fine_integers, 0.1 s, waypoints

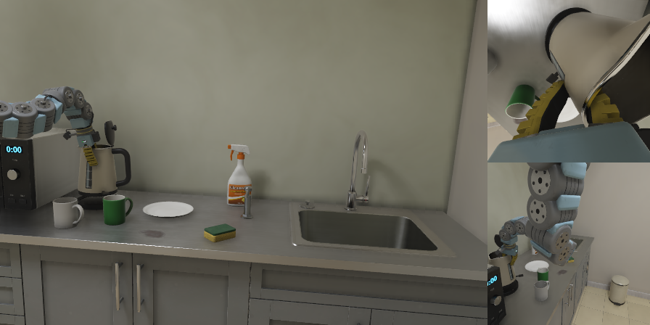R 532 315 1127, 22 14 -96, 14 97 18, 1. Base. Camera 711 -1386 1462, 25 95 -19, 97 -25 4
53218,31464,112723,2297,29121,2374,140,0,0,0

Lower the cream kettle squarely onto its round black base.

53305,31468,112924,2282,28974,2795,71,-36,13,0
